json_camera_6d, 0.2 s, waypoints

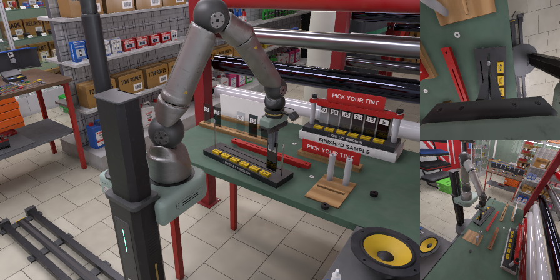R 233 22 1289, 3 90 43, -72 32 -61, 3. Base. Camera 715, -4 -90 -43
{"arm": {"position": [0.233, 0.022, 1.289], "rotation": [0.692, 0.291, -0.660, -0.721, 0.320, -0.615], "gripper": 0.003}, "base": [0.000, 0.000, 0.000]}

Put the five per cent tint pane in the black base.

{"arm": {"position": [0.233, 0.026, 1.290], "rotation": [0.692, 0.291, -0.660, -0.721, 0.320, -0.615], "gripper": 0.000}, "base": [0.000, 0.000, 0.000]}
